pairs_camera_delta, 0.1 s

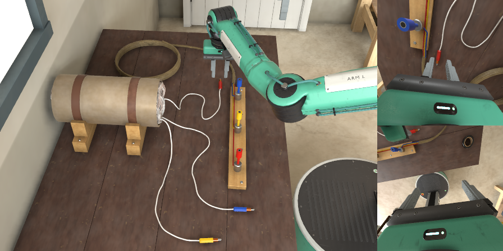R 295 -380 1352, 2 70 71, 9 -71 70, 110. L 104 -176 1438, 1 70 71, -100 -3 5, 30. Base. Camera 968, -1 -70 -72

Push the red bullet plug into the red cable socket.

R: position x=+0 y=+0 z=+0 | L: position x=+4 y=+22 z=+22 rotation rx=-0.1 ry=+0.4 rz=+1.0 | base forward=+0 left=+0 turn_left=+0.0
